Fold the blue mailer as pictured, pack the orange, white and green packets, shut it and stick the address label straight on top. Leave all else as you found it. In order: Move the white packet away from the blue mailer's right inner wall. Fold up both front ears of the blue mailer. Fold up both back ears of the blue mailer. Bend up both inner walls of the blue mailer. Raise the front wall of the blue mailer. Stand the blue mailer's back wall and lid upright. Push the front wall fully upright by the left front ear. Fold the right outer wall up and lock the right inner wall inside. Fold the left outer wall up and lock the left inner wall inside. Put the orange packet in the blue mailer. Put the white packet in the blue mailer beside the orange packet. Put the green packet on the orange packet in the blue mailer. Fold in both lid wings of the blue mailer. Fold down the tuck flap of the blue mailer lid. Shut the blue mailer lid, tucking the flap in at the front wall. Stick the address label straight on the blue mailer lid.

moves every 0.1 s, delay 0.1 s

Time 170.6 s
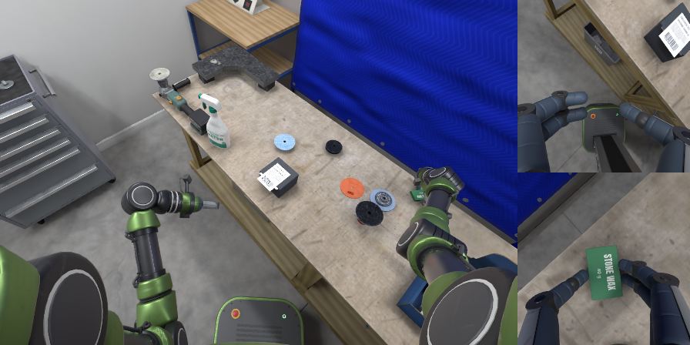C557 R665719365535594498506496400043t500470645i512529647m488532647e592636288 L451685337523591535597481486040t500529630i512472631m488472631e445657239 E503557

hold
hold
Rm500494500
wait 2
R499491500501500501500m500493499
R499477500
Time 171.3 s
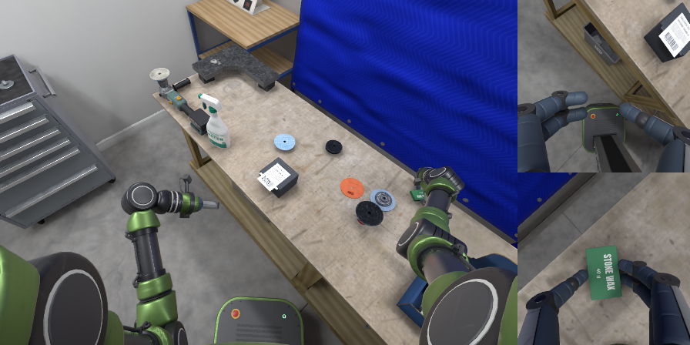C557 R665718365535594498506496400043t500469646i512528647m488530647e592636288 L451685337523591535597481486040t500529630i512472631m488472631e445657239 E503557

R496456499501498501500t500503499i500499500m500498499
R490441496501496500500t500508498i500496499m500497499
R470445488502489501500t500512497i500493499m500494498
R449458481503481502500t500512497i500492498m500491498
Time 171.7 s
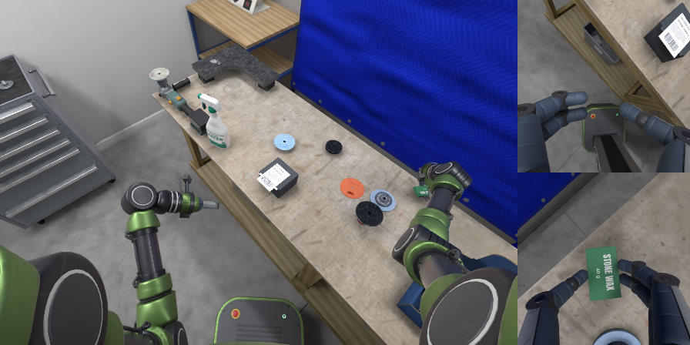C557 R664709364534594499508496400040t500470645i512527646m488529647e589639283 L451685337523591535597481486040t500529630i512472631m488472631e445657238 E503557

R432473476503474503500m500488497
R424482474504471503500i500493499m500487497
R421486474504469503500
R420488473504468503500
